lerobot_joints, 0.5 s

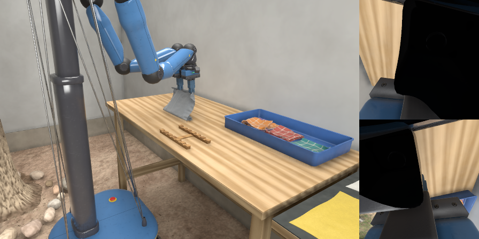R joints -22 19 93 -2 -107 -68, 527 -43 149, 10 0 -100, 100 -1 10, 2. L joints -19 17 96 -2 -107 -72, 526 72 145, 10 1 -99, -99 1 -10, 2. Torso joints 755. Base. Camera -340 -1231 478, 52 79 -32, 84 -55 1
{"right_j1.pos": -22.3, "right_j2.pos": 18.6, "right_j3.pos": 93.3, "right_j4.pos": -2.5, "right_j5.pos": -106.8, "right_j6.pos": -68.2, "right_grip.pos": 3, "left_j1.pos": -19.0, "left_j2.pos": 16.5, "left_j3.pos": 95.6, "left_j4.pos": -2.4, "left_j5.pos": -106.7, "left_j6.pos": -72.2, "left_grip.pos": 2, "t1.pos": 755.4, "forward.pos": 0.0, "left.pos": 0.0, "turn_left.pos": 0.0}

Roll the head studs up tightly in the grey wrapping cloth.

{"right_j1.pos": -20.1, "right_j2.pos": 24.1, "right_j3.pos": 77.8, "right_j4.pos": -1.5, "right_j5.pos": -98.0, "right_j6.pos": -69.7, "right_grip.pos": 5, "left_j1.pos": -17.3, "left_j2.pos": 22.0, "left_j3.pos": 80.6, "left_j4.pos": -1.8, "left_j5.pos": -98.3, "left_j6.pos": -73.3, "left_grip.pos": 0, "t1.pos": 755.4, "forward.pos": 0.0, "left.pos": 0.1, "turn_left.pos": 0.0}
